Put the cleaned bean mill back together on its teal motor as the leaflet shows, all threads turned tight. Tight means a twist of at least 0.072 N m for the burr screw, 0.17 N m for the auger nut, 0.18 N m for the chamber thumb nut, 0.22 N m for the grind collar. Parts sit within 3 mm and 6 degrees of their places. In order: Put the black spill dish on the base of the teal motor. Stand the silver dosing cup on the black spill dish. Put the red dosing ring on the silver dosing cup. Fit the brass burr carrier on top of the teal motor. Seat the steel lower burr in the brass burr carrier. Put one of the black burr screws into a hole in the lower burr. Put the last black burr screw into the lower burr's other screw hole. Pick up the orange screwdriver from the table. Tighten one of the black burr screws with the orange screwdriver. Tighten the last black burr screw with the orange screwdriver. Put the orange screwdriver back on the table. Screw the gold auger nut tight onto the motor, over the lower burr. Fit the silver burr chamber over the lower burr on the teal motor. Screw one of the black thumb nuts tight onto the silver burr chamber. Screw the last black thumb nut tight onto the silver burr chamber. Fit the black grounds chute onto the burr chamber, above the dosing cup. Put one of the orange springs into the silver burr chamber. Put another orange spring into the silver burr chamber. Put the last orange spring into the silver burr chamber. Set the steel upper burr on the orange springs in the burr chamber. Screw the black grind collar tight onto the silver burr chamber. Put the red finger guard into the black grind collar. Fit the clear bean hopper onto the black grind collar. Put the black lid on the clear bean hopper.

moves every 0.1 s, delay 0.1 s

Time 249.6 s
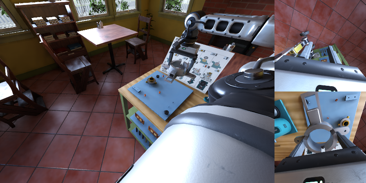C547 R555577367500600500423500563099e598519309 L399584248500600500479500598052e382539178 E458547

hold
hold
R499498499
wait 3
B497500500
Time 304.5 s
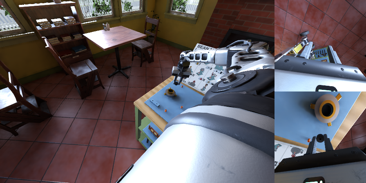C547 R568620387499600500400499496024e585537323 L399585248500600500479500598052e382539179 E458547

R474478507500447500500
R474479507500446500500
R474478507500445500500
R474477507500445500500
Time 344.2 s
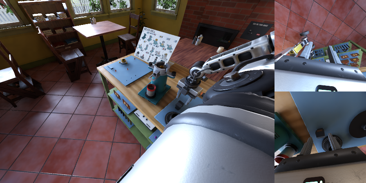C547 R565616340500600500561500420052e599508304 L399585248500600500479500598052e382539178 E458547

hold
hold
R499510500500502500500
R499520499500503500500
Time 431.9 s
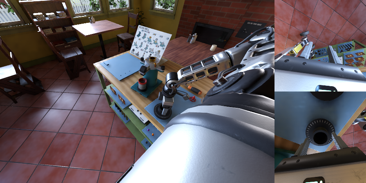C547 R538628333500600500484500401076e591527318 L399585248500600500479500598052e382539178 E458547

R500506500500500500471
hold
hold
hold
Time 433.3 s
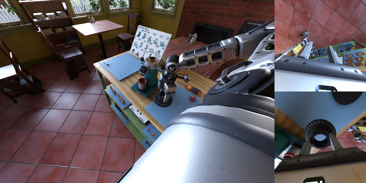C547 R535605346500600500527500404057e593519316 L399585248500600500479500598052e382539179 E458547

R492450537500463500500
R492450538500463500500
R492451538500463500500
R492454540501464500500e474531524
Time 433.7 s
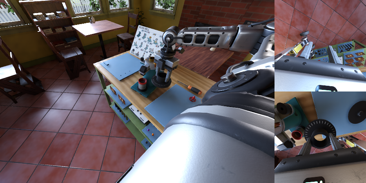C547 R531580365500600500579500438057e589528321 L399585248500600500479500598052e382539179 E458547

R491463546501464500500
R489474553501463499500
R488491555500464499500e449511528
R488502554501466499500e451497524
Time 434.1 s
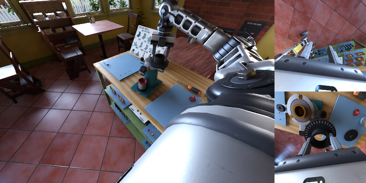C547 R527568386499600498599501488057e569538333 L399585248500600500479500598052e382539178 E458547

R491508548502471499500e456494518
R493511539502476499500e461494513
R496508524502485499500
hold
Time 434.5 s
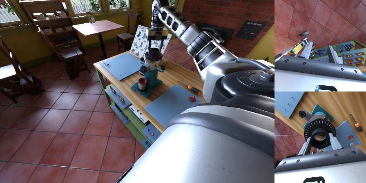C547 R523572402499600499597501522057e553535339 L399585248500600500479500598052e382539178 E458547

R501501502
hold
hold
hold
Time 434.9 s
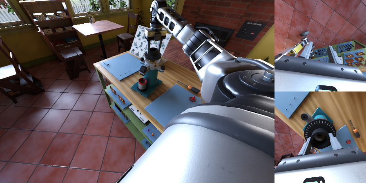C547 R523572403500600500597500524057e553535339 L399585248500600500479500598052e382539178 E458547

R500507500500508500500
R500514500500516500500
R500516500500524500500
R500513500500527500500
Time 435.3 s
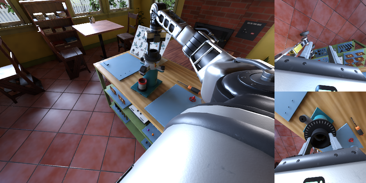C547 R523576403500600500600500508057e553538339 L399585248500600500479500598052e382539178 E458547

R500507499500518500500
hold
hold
R500499500500500500500
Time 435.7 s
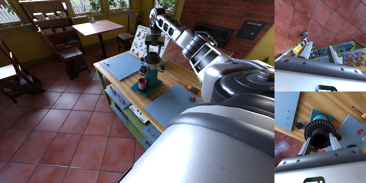C547 R523579403500600500599500486057e554539339 L399585248500600500479500598052e382539178 E458547

R500500500500502500500
R500502500500514500500
R500503500500524500500
R500502501500517500500
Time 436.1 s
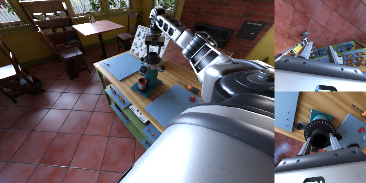C547 R523579403500600500596500472057e554539339 L399585248500600500479500598052e382539179 E458547

R500502501500506500500
hold
hold
R500502501500524500500
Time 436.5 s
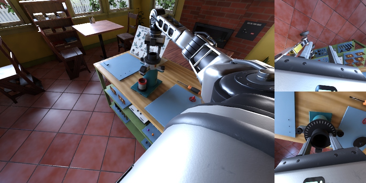C547 R523579403500600500593500462056e553539339 L399585248500600500479500598052e382539179 E458547

R499502501500548500500
R499502501500556500500
R499502501500556500500
R500502501500557500500e497506499
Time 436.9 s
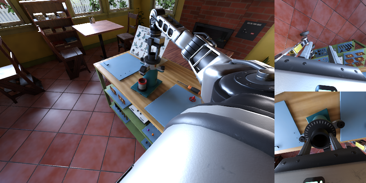C547 R523579403500600500549500413056e553540339 L399585248500600500479500598052e382539179 E458547

R500502501500557500500
R500502501500557500500
R500502501500557500500
R500502501500557500500
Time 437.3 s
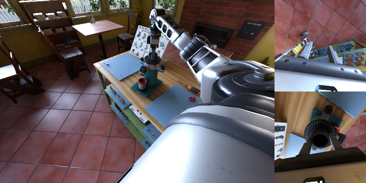C547 R523580403500600500456500410056e552542339 L399585248500600500479500598052e382539179 E458547

R500502501500557500500
R500502501500557500500e496507499
R500502501500557500500
R500502501500557500500
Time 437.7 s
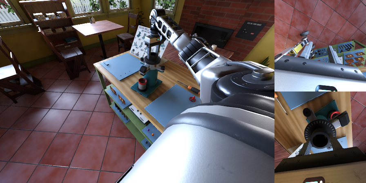C547 R523579403500600500403500475056e550543339 L399585248500600500479500598052e382539179 E458547

R500502501500557500500
R500502501500557500500
R500502501500557500500
R500502501500556500500
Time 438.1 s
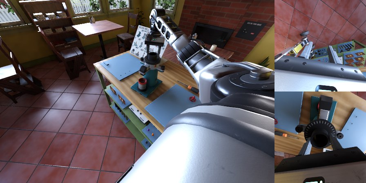C547 R524580403500600500412500548056e549545339 L399585248500600500479500598052e382539179 E458547

R500502501500556500500e501499500
R500502501500557500500
R500502500500557500500
R500502500500557500500e502500500
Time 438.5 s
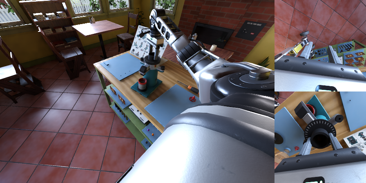C547 R524580403500600500489500599056e549545339 L399585248500600500479500598052e382539179 E458547

R500502500500557500500
R500502500500557500500
R500502501500553500500
R500502501500533500500
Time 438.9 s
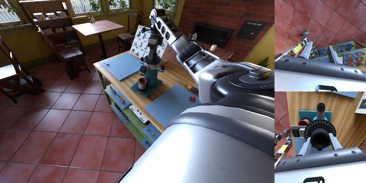C547 R524580403500600500567500574056e549546339 L399585248500600500479500598052e382539179 E458547

R500501501500512500500
hold
hold
R500501501500499500511
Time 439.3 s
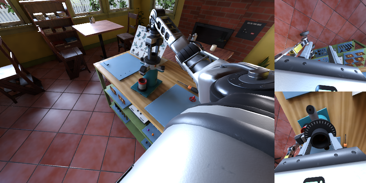C547 R524580403500600500575500566056e548546339 L399585248500600500479500598052e382539179 E458547

R500500501500495500500
R500500501500475500500
R500500500500454500500
R500500500500443500500
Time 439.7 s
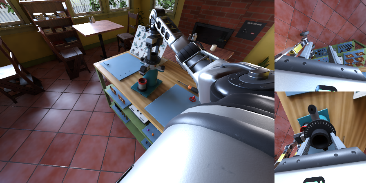C547 R524580403500600500555500583067e549545338 L399585248500600500479500598052e382539178 E458547

R500500500500441500500
R500500500500442500500
R500499500500442500500
R500500501500442500500
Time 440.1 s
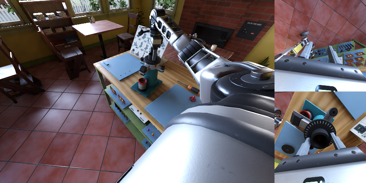C547 R524580403500600500471500596067e551543339 L399585248500600500479500598052e382539179 E458547

R500500501500442500500
R499500500500441500500
R499500500500441500500
R500500500500442500500
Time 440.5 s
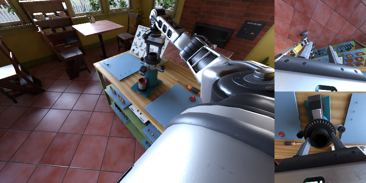C547 R523580403500600500407500538067e552541339 L399585248500600500479500598052e382539179 E458547

R500500500500442500500
R500500500500441500500
R499500500500441500500
R500500500500442500500e500500500
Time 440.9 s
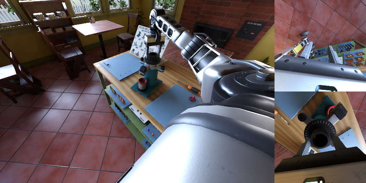C547 R523580403500600500412500452067e553539339 L399585248500600500479500598052e382539179 E458547

R500500499500442500500
R500500499500442500500
R500500500500442500500
R500500500500441500500
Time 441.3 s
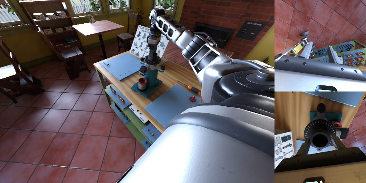C547 R523580403500600500492500400067e554539339 L399585248500600500479500598052e382539179 E458547

R500500500500441500500
R500500500500442500500
R500500500500442500500
R500500500500442500500
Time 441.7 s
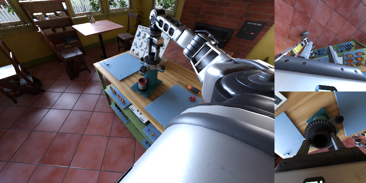C547 R523580403500600500564500423067e555537339 L399585248500600500479500598052e382539179 E458547

R501500500500441500500
R501500500500441500500
R501500500500446500478
R500500500500467500500
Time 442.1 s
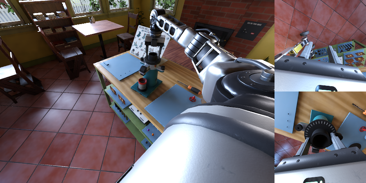C547 R523580403500600500600500509057e555536339 L399585248500600500479500598052e382539179 E458547

R500500500500488499500
hold
hold
hold
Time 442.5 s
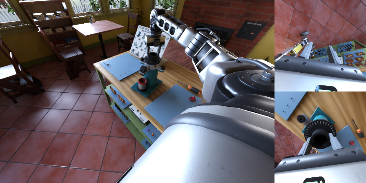C547 R523580403500600500598500520057e555536339 L399585248500600500479500598052e382539179 E458547

R500500500500525500500
R500500500500549500500
R500500500500558500500
R499500500499558500500
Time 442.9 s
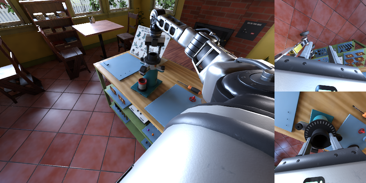C547 R523580403500600500588500453057e555537339 L399585248500600500479500598052e382539179 E458547

R499500500499558500500e496505499
R499500500500558500500
R499500500500559500500
R499500500500559500500
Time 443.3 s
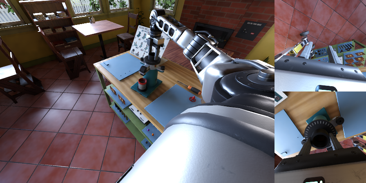C547 R523580403500600500530500404057e554538339 L399585248500600500479500598052e382539179 E458547

R499500501500558500500
R499500501500558500500
R499500501500558500500
R499500501500558500500
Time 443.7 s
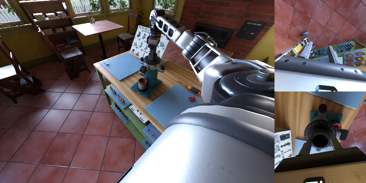C547 R523580403500600500436500423057e554539339 L399585248500600500479500598052e382539179 E458547

R499500501500558500500
R499500501500559500500
R499500501500559500500
R500500502500558500500e495506499
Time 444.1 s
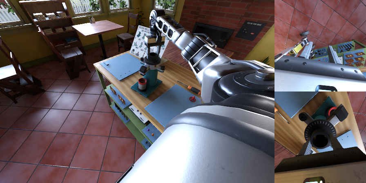C547 R523580403500600500400500501057e553540339 L399585248500600500479500598052e382539179 E458547

R500500502500558500500
R500500501500558500500
R500500501500558500500
R500500501500559500500
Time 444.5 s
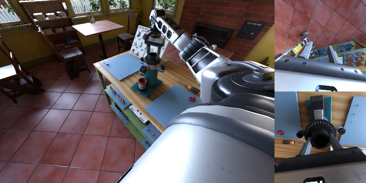C547 R523580403500600500429500570057e551542339 L399585248500600500479500598052e382539179 E458547

R500500501500559500500
R500500501500558500500
R500500501500558500500
R501500501500559500500
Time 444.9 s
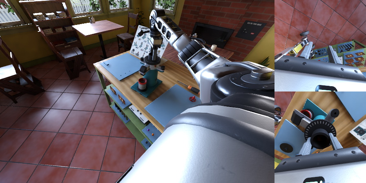C547 R523580403500600500509500600057e550544339 L399585248500600500479500598052e382539179 E458547

R501500500500559500500
R500500500500554500500e494507499
R500500500500534500500
hold
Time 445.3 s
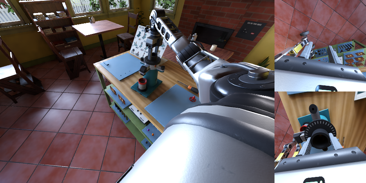C547 R523581403500600500573500568057e548546338 L399585248500600500479500598052e382539178 E458547

hold
hold
R500500500500500500511
hold
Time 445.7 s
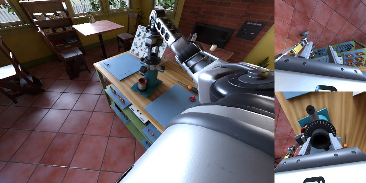C547 R523581403500600500575500567068e548546338 L399585248500600500479500598052e382539178 E458547

hold
hold
R500500500500487500500
R500500500500463500500
R500500500500447500500
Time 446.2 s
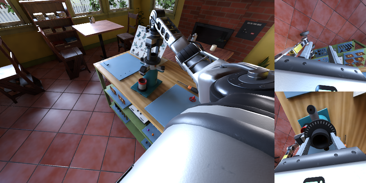C547 R523581403500600500555500583068e549545338 L399585248500600500479500598052e382539179 E458547

R501499501500442500500
R501500501500442500500
R500500500500442500500
R500500500501441500500
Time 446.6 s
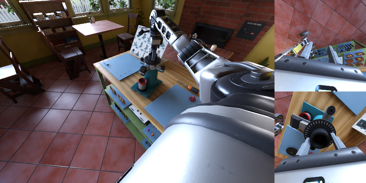C547 R524580403500600499471501596068e551543339 L399585248500600500479500598052e382539178 E458547

R500500501501441500500
R500500500500442500500
R499500500500442500500
R499500500500442500500
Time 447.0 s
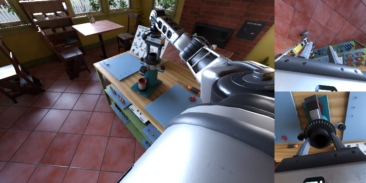C547 R523581403500600500408500538068e552541339 L399585248500600500479500598052e382539178 E458547

R500500500500442500500
R500500500500442500500
R500500500500441500500
R499500500500441500500
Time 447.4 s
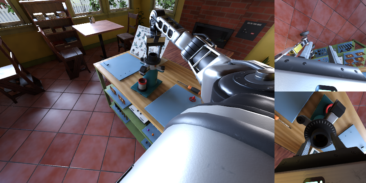C547 R523581403500600500407500463068e553540339 L399585248500600500479500598052e382539179 E458547

R499499500500442500500e500500500
R500499500500442500500
R500500500500442500500
R501500500500442500500
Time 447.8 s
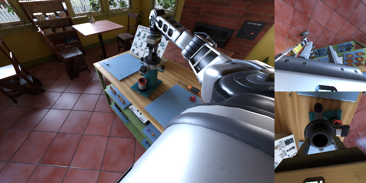C547 R523580403500600500470500405068e554539339 L399585248500600500479500598052e382539179 E458547

R501500499500441500500
R500500499500441500500
R500500500500442500500
R500500500500442500500
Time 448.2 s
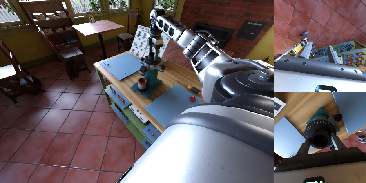C547 R523580403500600500555500416068e555537339 L399585248500600500479500598052e382539179 E458547

R500500500500442500500
R500500500500442500500
R501500500500442500500
R501500500500455500478
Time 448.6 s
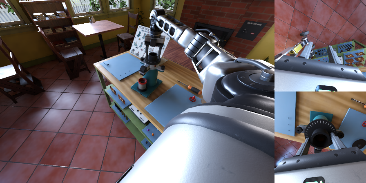C547 R523580403500600500599500489068e556536339 L399585248500600500479500598052e382539179 E458547

R500500500500478500500
hold
hold
hold
